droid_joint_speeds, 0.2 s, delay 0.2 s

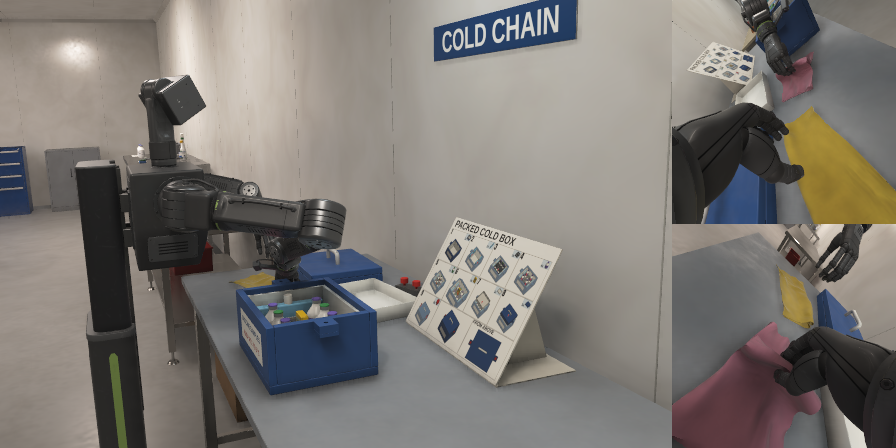R joints 84 35 -114 128 48 -37 32, 336 12 39, 0 1 -100, 21 98 1, 1, tips 14 36 101, 18 49 104, 3 50 104, -10 47 102, -23 49 92. L joints 78 93 -92 121 116 -55 -60, 360 310 112, 0 0 -100, -25 97 0, 46, tips 12 -10 104, 18 -68 105, 3 -69 106, -11 -68 102, -23 -71 91. Torso joints 716. Base. Camera -74 -1621 563, 33 93 -18, 94 -34 -4

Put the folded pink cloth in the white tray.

[0.30, 0.05, 0.13, 0.17, 0.28, -0.14, 0.13, 1.00, 0.000, 0.000, 0.000, 0.000, 0.000, 0.000, 0.000, 0.000, 0.000, 0.000, 0.000, 0.000, 0.000, -0.005, 0.000, -0.01, 0.00, -0.01, 0.00, 0.00, 0.01, -0.01, 0.43, 0.000, 0.000, 0.000, 0.000, 0.000, 0.000, 0.000, 0.000, 0.000, 0.000, 0.000, 0.000, 0.000, 0.000, 0.000, 0.003, 0.000, 0.000, 0.00]
